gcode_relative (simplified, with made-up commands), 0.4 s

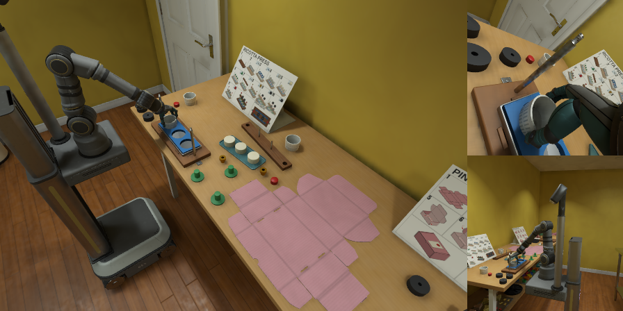R 407 -73 944, 3 -3 -100, 92 38 2, 62, tips 13 3 105, 21 78 105, 5 78 105. Base. Camera 45 -1138 1780, 41 58 -71, 82 -58 0

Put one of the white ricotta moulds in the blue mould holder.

G91 G1 X-0.4 Y-0.4 Z17.4 A0.0 B0.0 C0.0 S70.3
M100 (thumb) -0.1 -4.8 0.0
M100 (index) 0.1 4.6 -0.1
M100 (middle) 0.0 4.6 0.0
